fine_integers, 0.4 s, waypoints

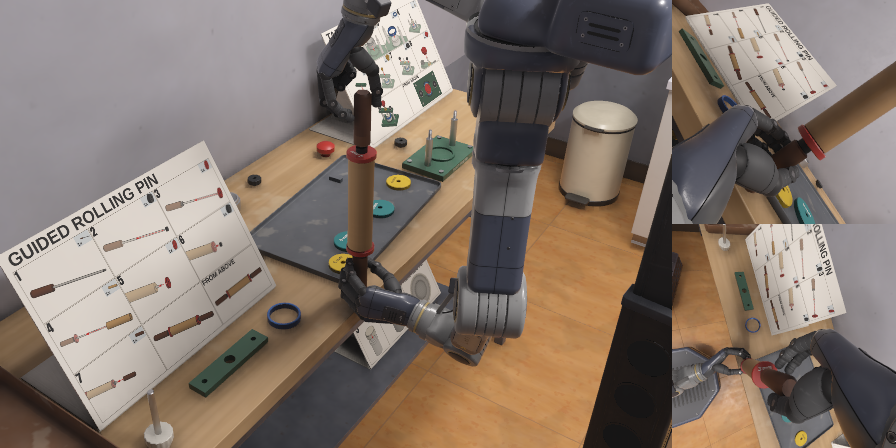R 389 101 381, -29 -29 -91, 65 65 -41, 32, tips 15 24 124, 25 71 125, 6 72 125, -10 43 56, -22 42 51. L 387 100 65, 88 -45 13, -44 -89 -11, 20, tips 15 -29 124, 21 -64 126, 5 -62 125, -12 -61 121, -27 -59 109. Base. Camera -273 969 904, 52 -64 -57, -77 -64 0
38899,10142,38099,-11204,-27017,5737,3240,1504,2395,12439,2465,7065,12533,638,7204,12526,-989,4296,5590,-2167,4230,5063,38740,9954,6514,18254,-5456,21438,1964,1530,-2852,12446,2127,-6383,12575,495,-6249,12521,-1230,-6125,12119,-2744,-5916,10895,0,0,0

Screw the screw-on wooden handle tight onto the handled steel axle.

38722,10171,38131,2402,-30924,6633,3348,1501,2338,12435,2464,7082,12534,635,7158,12520,-1019,4249,5614,-2102,4145,5131,38661,10114,6168,18341,-5512,21387,453,1126,-5948,11146,2017,-4466,11873,400,-5549,12222,-1144,-5746,12065,-2726,-5780,10796,13,-1,-1
